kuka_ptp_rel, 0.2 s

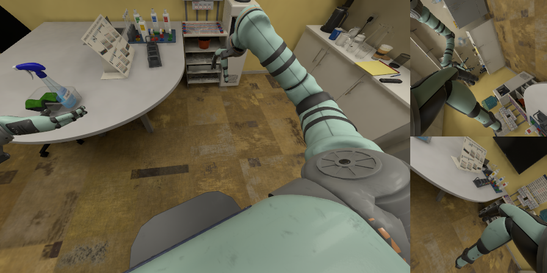R joints 48 57 -16 105 90 -110 65, 541 -296 333, 0 0 -100, 100 9 0, 81, tips 13 -10 103, 18 89 104, 3 90 105. L joints 29 71 -20 110 133 -42 -114, 517 224 341, 87 -35 -34, 37 93 0, 81, tips 13 10 103, 18 -89 104, 3 -90 105. Torso joints 285. Base. Head -24 53. Camera 103 -30 650, 49 -24 -84, -40 -92 3

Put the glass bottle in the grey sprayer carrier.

R: PTP_REL {A1 -0.03, A2 -0.04, A3 0.03, A4 -0.14, A5 -0.05, A6 0.07, A7 -0.16}
L: PTP_REL {A1 0.16, A2 -0.05, A3 -0.15, A4 -0.06, A5 -0.10, A6 0.02, A7 0.09}
SET_base({forward 39.3, left -45.8, turn_left 2.43})
